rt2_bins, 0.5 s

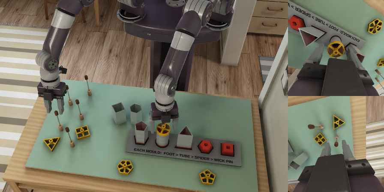R 547 -415 998, 22 0 -97, 0 -100 0, 39. L 554 16 972, 11 2 -99, 26 -97 1, 77. Base. Camera 1287 50 2018, -64 -10 -76, -15 99 0

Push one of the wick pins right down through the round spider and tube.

0 128 128 117 128 129 128 255 129 129 143 129 129 127 28 128 128 128
